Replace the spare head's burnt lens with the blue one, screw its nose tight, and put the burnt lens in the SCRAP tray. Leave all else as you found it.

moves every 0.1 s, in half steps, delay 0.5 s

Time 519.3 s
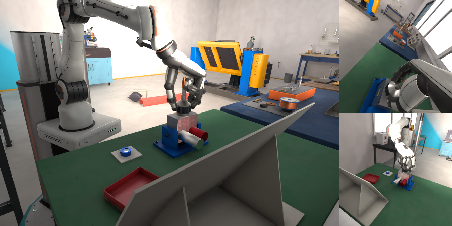C520 R515556422500600499582500557047t521532676i534600678m509601678r486561579l469560572e412478464

R500490502
hold
hold
hold
R498482500
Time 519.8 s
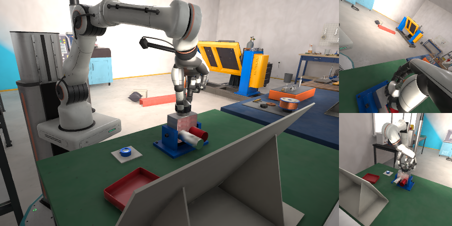C520 R516556421501600500524500597047t520532676i534600678m509601678r486561579l469560572e430489451

R498468500
R497456494
R498456484500504500500t503530492
R503470463500516500500
R506486441500528500500
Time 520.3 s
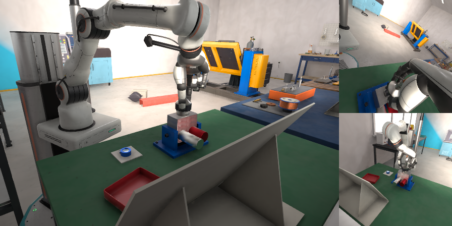C520 R516555422500600500518500598047t520532676i534600678m509601678r486561579l469560572e432491450

R507498428500534500500
R506500427500536500500
R506498425500536498500
R506498425499536496500
R506506427497536496500
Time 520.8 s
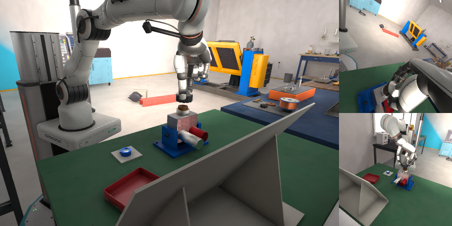C520 R516546418500600500523500597047t520532676i534600678m509601678r486561579l469560572e433493448

R507518430498536498500
R506534439498536498500
R505550449498536498500
R503560463496536497500
R501566478496536497500
